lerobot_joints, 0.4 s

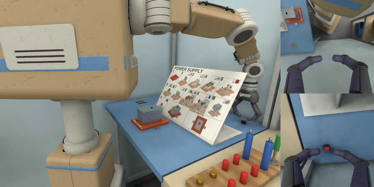R joints 81 74 -123 49 -54 24 48, 250 -698 27, 0 0 -100, 90 43 0, 32, tips 0 -25 130, 0 24 130. L joints 147 18 -94 110 -83 55 124, 264 138 427, 0 0 -100, -51 86 0, 25, tips 0 21 130, 0 -20 130. Torso joints 592. Base. Camera -458 -281 350, 96 11 -27, 11 -99 -3
{"right_j1.pos": 81.0, "right_j2.pos": 73.7, "right_j3.pos": -123.3, "right_j4.pos": 48.5, "right_j5.pos": -54.1, "right_j6.pos": 24.4, "right_j7.pos": 48.2, "right_grip.pos": 25, "right_thumb_x.pos": 0.0, "right_thumb_y.pos": -24.9, "right_thumb_z.pos": 130.1, "right_index_x.pos": 0.0, "right_index_y.pos": 23.7, "right_index_z.pos": 130.3, "left_j1.pos": 147.3, "left_j2.pos": 17.7, "left_j3.pos": -94.3, "left_j4.pos": 109.8, "left_j5.pos": -83.1, "left_j6.pos": 55.4, "left_j7.pos": 124.0, "left_grip.pos": 20, "left_thumb_x.pos": 0.0, "left_thumb_y.pos": 20.9, "left_thumb_z.pos": 130.2, "left_index_x.pos": 0.0, "left_index_y.pos": -20.3, "left_index_z.pos": 130.4, "t1.pos": 591.6, "forward.pos": 0.0, "left.pos": 0.0, "turn_left.pos": 0.0}

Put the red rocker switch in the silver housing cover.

{"right_j1.pos": 75.1, "right_j2.pos": 71.8, "right_j3.pos": -122.3, "right_j4.pos": 46.5, "right_j5.pos": -49.0, "right_j6.pos": 26.0, "right_j7.pos": 51.3, "right_grip.pos": 16, "right_thumb_x.pos": 0.0, "right_thumb_y.pos": -17.9, "right_thumb_z.pos": 130.1, "right_index_x.pos": 0.0, "right_index_y.pos": 18.7, "right_index_z.pos": 130.3, "left_j1.pos": 147.3, "left_j2.pos": 17.7, "left_j3.pos": -94.3, "left_j4.pos": 109.8, "left_j5.pos": -83.1, "left_j6.pos": 55.4, "left_j7.pos": 124.0, "left_grip.pos": 19, "left_thumb_x.pos": 0.0, "left_thumb_y.pos": 21.6, "left_thumb_z.pos": 130.2, "left_index_x.pos": 0.0, "left_index_y.pos": -20.6, "left_index_z.pos": 130.5, "t1.pos": 591.6, "forward.pos": 0.1, "left.pos": 0.0, "turn_left.pos": 0.0}
